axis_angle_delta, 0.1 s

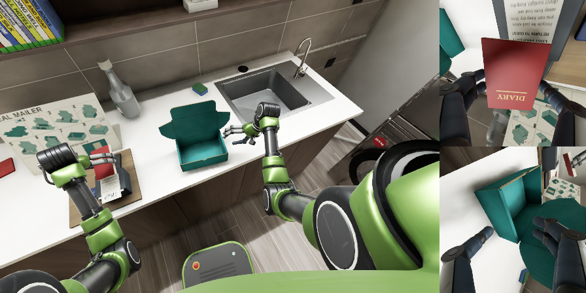R 595 -206 1013, 21 79 -57, 15 55 82, 66, tips 0 -42 146, 12 42 147, -12 41 147. L 580 362 1067, 44 -31 -84, 5 95 -32, 85, tips 0 51 145, 12 -51 146, -12 -51 147. Base. Camera 103 -18 1742, 53 -14 -84, -26 -97 0

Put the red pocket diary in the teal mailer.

right position: 0.0 0.0 0.0; gripper: 6.6; thumb: 0.0 -0.1 0.0; index: 0.0 0.0 0.0; middle: 0.0 -0.1 0.0
left position: -0.6 -6.8 -0.2; rotation: -0.41 -0.33 -0.85 4.7; gripper: 7.0; thumb: 0.0 -1.5 0.0; index: 0.0 1.4 0.0; middle: 0.0 1.5 0.0
base: 0.0 0.0 0.0
